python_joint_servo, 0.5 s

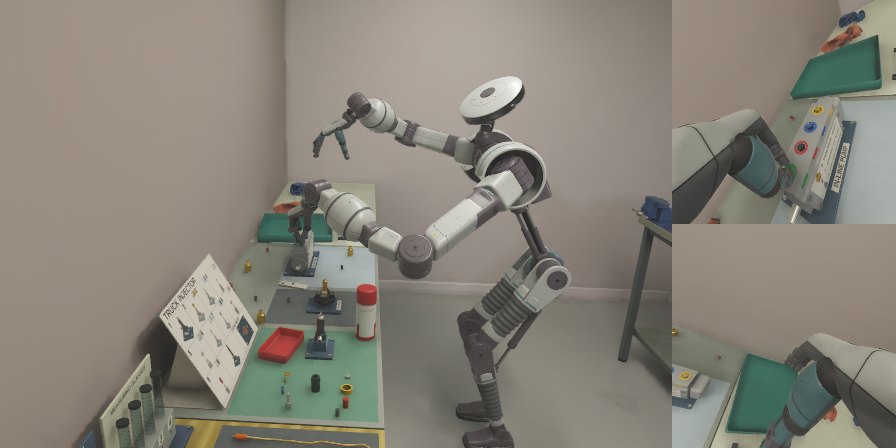R joints 122 53 -70 110 65 -97 63, 744 -250 407, 0 0 -100, 97 -23 0, 119, tips 21 -14 152, 30 130 154, 6 130 155. L joints 81 34 -44 92 60 -73 0, 839 124 139, 2 -2 -100, -77 64 -2, 0, tips 22 -45 153, 24 -72 155, 9 -56 78. Torso joints 438. Base. Camera 589 2071 834, 5 -95 -31, -100 -6 2
right.servo_j([2.122, 0.931, -1.226, 1.913, 1.141, -1.685, 1.106])
right.gripper.move(0.119)
right.move_thumb(0.021, -0.014, 0.152)
right.move_index(0.030, 0.130, 0.154)
right.move_middle(0.006, 0.130, 0.155)
left.servo_j([1.421, 0.596, -0.766, 1.603, 1.042, -1.282, -0.007])
left.gripper.move(0.000)
left.move_thumb(0.022, -0.045, 0.153)
left.move_index(0.024, -0.072, 0.155)
left.move_middle(0.009, -0.056, 0.078)
torso.move(0.438)
base.move(0.000, 0.000, 0.000)

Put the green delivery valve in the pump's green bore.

left.servo_j([1.418, 0.596, -0.767, 1.601, 1.041, -1.279, -0.008])
left.move_thumb(0.022, -0.047, 0.152)
left.move_index(0.024, -0.070, 0.154)
